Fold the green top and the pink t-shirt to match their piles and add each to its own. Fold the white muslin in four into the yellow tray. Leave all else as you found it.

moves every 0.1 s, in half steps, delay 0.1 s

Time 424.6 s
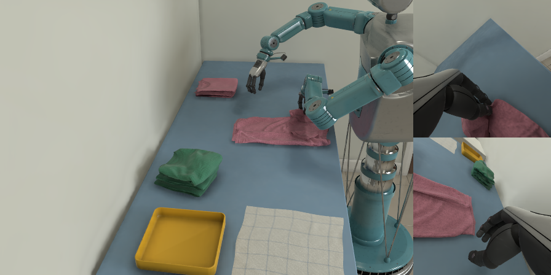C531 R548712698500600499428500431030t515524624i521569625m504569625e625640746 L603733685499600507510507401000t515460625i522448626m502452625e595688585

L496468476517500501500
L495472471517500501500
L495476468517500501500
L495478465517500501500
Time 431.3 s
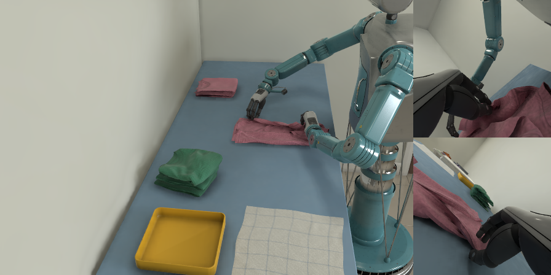C531 R543739680474591467443458429021t515529624i521565625m504565625e630679734 L597731646492565576506576436000t515460625i522449626m503452625e613692530

R495502496t500504500i500496500m500495500
R495504496t500504500i500496500m500495500
Rt500504500i500496500m500495500
R498504496t500504500i500496500m500495500
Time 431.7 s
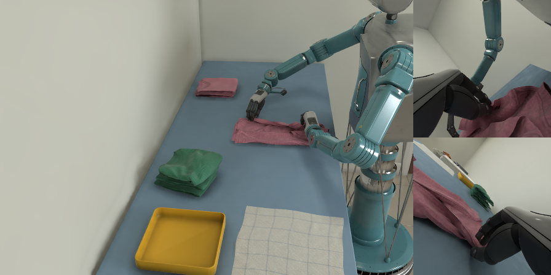C531 R543740679474591467444458429013t515533624i521561625m504560625e630680733 L597731646492565576506576436000t515460625i522449626m503452625e613692530

R498502496t500504500i500496500m500495500
R497502495t500504500i500495500m500495500
Rt500504500i500495500m500495500
Rt500504500i500495500m500494500
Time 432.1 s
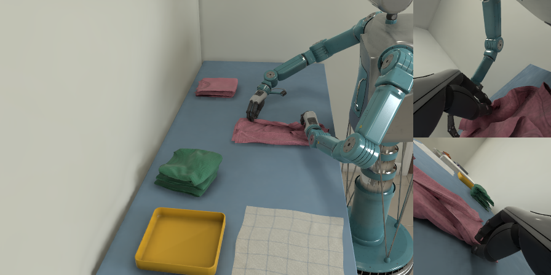C531 R542740678474591467443458429002t516538625i521555625m504553626e629680733 L597731646492565576506576436000t515460625i522449626m503452625e613692530

Rt499505500i500495500m500494500
Rt499505500i500495500m500494500
Rt500507499i500494499m500495499
Rt500504498m500497498
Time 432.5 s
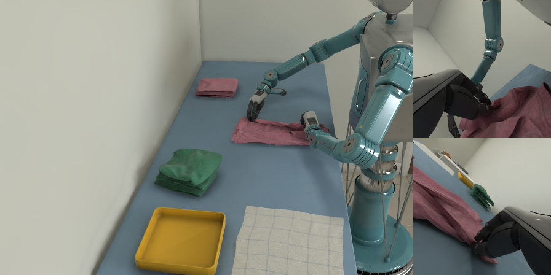C531 R542740678474591467443458429000t515538626i521553626m504550627e629680733 L597731646492565576506576436000t515460625i522449626m503452625e613692530

Rt501518494i499489496m501492496
Rt503530487i498481491m501488493
R500502500t504539480i497476487m502485491
Ri497475487m502486492
Rm503488493
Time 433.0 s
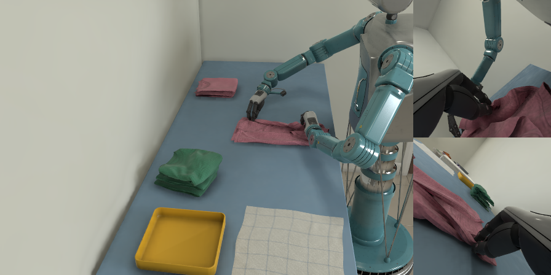C531 R542740678474591467443458429000t516540625i521552626m502547625e629680732 L597731646492565576506576436000t515460625i522449626m503452625e613692530

hold
Ri497475487
R500496500501500498500m501487492e495488503
R500492500503500497500e491482508
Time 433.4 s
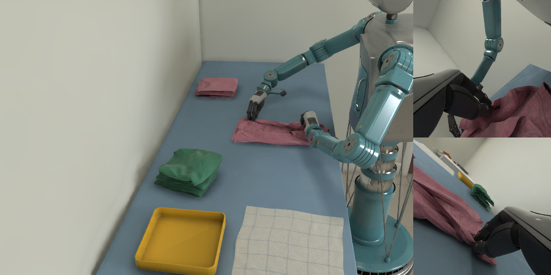C531 R542740678474591467443458429000t516540625i522552626m504548626e629679733 L597731646492565576506576436000t515460625i522449626m503452625e613692530

R498484499505498497500
R497480497507498495500
R495474496510496490500
R496474492516494487500
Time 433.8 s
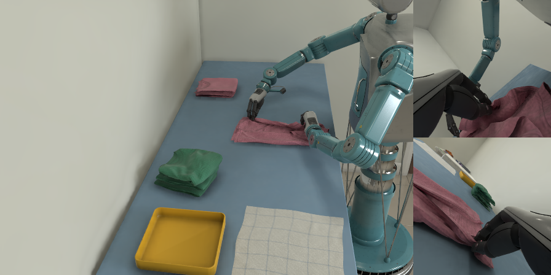C531 R542737678477593471443463427000t516540625i521552626m504548626e625673735 L597731646492565576506576436000t515460625i522449626m503452625e613692530

R493476487520494485500
R491480480520494485500
R490486474523494485500
R490492471524492483500
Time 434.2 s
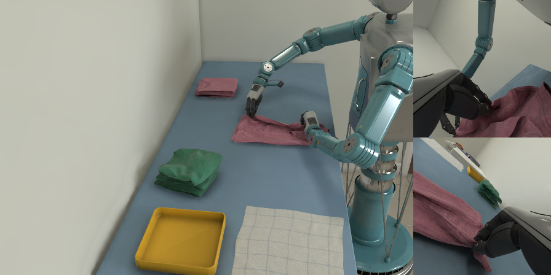C531 R541732675490598485443482420000t516540625i521552626m504548626e617662732 L597731646492565576506576436000t515460625i522449626m503452625e613692530

R487498472524492483500e449460449
R487506472525490484500
R490508471524490486500
R491512472521492486500
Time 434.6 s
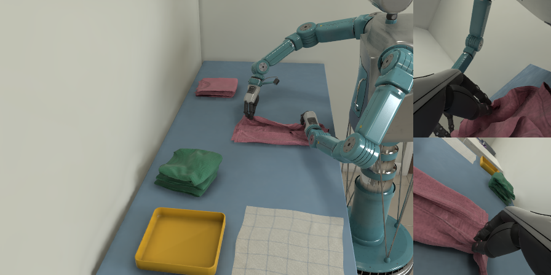C531 R539733669502600502448503415000t516540625i521552626m504548626e607656720 L597731646492565576506576436000t515460625i522449626m503452625e613692530

R492514478519494489500
R494516479513494493500
R496514486509496495500
R498514490508496496500
